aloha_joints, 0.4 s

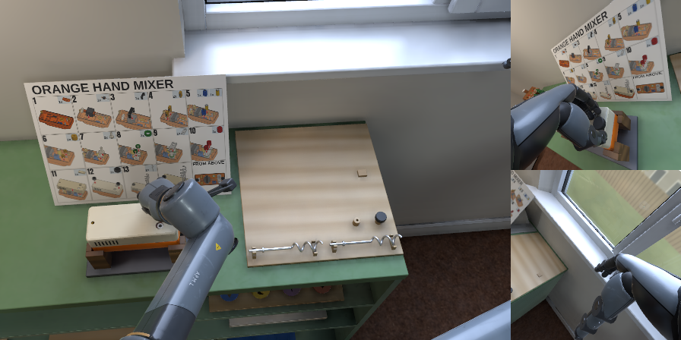R joints 25 90 27 107 -89 104 -157, 421 -331 405, 0 0 -100, 100 -1 0, 96, tips 17 -13 122, 29 106 123, 6 107 125, -18 107 121. L joints 108 99 -118 128 58 -56 83, 557 334 158, 0 -1 -100, -94 -35 1, 31, tips 17 -23 123, 26 -71 125, 6 -70 124, -13 -40 66. Torso joints 601. Camera 104 381 1011, 48 -24 -84, -41 -91 4
[1.882, 1.730, -2.067, 2.238, 1.020, -0.978, 1.443, 0.33, 0.017, -0.023, 0.123, 0.026, -0.071, 0.125, 0.006, -0.070, 0.124, -0.013, -0.040, 0.066, 0.431, 1.574, 0.468, 1.862, -1.552, 1.814, -2.734, 1.00, 0.017, -0.013, 0.122, 0.029, 0.106, 0.123, 0.006, 0.107, 0.125, -0.018, 0.107, 0.121, 0.601]

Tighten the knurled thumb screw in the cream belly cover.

[1.888, 1.410, -2.005, 2.085, 1.280, -1.518, 2.272, 0.33, 0.017, -0.023, 0.123, 0.026, -0.070, 0.125, 0.006, -0.070, 0.124, -0.013, -0.040, 0.066, 0.430, 1.573, 0.469, 1.862, -1.553, 1.814, -2.734, 1.00, 0.017, -0.013, 0.122, 0.029, 0.106, 0.124, 0.006, 0.107, 0.125, -0.018, 0.107, 0.121, 0.602]
